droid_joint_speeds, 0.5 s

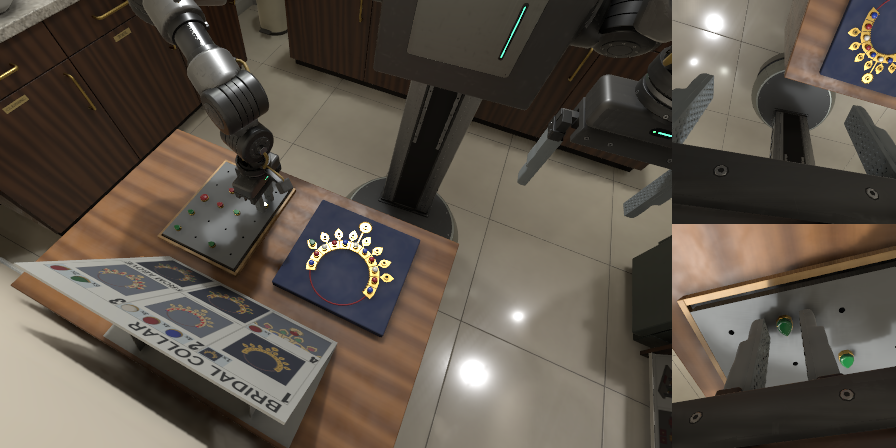R joints 99 42 -121 112 -65 -3 -109, 467 -313 38, -1 -1 -100, 100 -7 -1, 26. L joints 142 18 -122 97 -72 46 163, 500 180 382, 0 0 -100, 0 -100 0, 110. Torso joints 687. Base. Camera 826 -6 679, -49 -17 -85, -37 93 3

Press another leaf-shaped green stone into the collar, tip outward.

[-0.02, 0.01, 0.00, -0.01, 0.02, -0.01, -0.03, 1.00, 0.00, 0.00, 0.00, 0.00, 0.00, 0.00, 0.00, 0.00, 0.000, 0.000, 0.000, 0.000]
